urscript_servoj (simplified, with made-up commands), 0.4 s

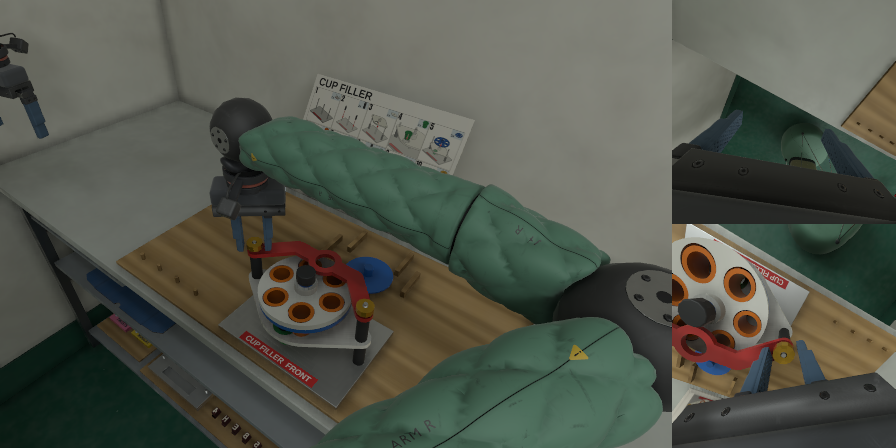R joints 105 48 -96 120 -79 90 -132, 647 -155 163, 0 0 -100, -41 91 0, 35. L joints 114 64 -101 107 103 -97 43, 714 405 237, 0 0 -100, 0 -100 0, 110. Torso joints 526. Base. Camera 167 -450 647, 75 24 -62, 33 -94 4
right: servoj([1.8286, 0.8371, -1.6672, 2.1018, -1.3842, 1.5637, -2.3066])
right: rq_move(174)
left: servoj([1.9916, 1.1211, -1.7571, 1.8733, 1.7964, -1.6973, 0.7493])
left: rq_move(0)
set_torso([0.526])
set_base([0.000, 0.000, 0.0000])

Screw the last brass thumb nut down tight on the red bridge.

right: servoj([1.8207, 0.8372, -1.6575, 2.1017, -1.3864, 1.5710, -2.6470])
right: rq_move(211)
set_base([0.000, 0.000, 0.0003])
